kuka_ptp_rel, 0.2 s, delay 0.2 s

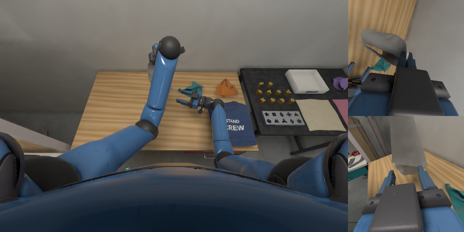R joints 4 9 79 80 -70 -88, 577 -40 1062, 40 90 -18, 91 -41 0, 63. L joints -25 34 106 -36 -109 107, 632 92 1278, 58 35 -74, 76 11 64, 7. Torso joints 837. Base. Head 0 63. Camera 93 0 1743, 46 0 -89, 0 -100 0

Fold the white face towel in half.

R: PTP_REL {A1 -3.10, A2 -4.65, A3 5.20, A4 -1.38, A5 8.29, A6 2.19}
L: PTP_REL {A1 0.58, A2 0.94, A3 -1.96, A4 -1.47, A5 -0.50, A6 2.31}
L: GRIP(5.0)
